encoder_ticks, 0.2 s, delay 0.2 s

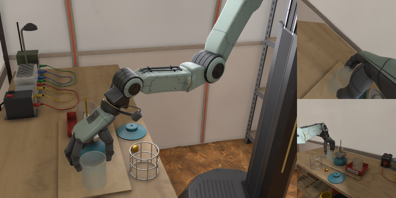R joints -41 27 74 -9 -65 14, 605 442 94, 0 0 -100, 88 47 0, 73, tips 19 8 149, 31 101 150, 8 101 150, -13 49 72. Torso joints 655. Base. Camera 406 1183 698, 4 -89 -46, -100 -6 2
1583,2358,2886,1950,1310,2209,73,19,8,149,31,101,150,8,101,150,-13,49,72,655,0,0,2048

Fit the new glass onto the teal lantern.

1583,2362,2925,1953,1268,2203,58,20,19,149,30,95,150,8,95,149,-13,51,67,655,0,0,2048
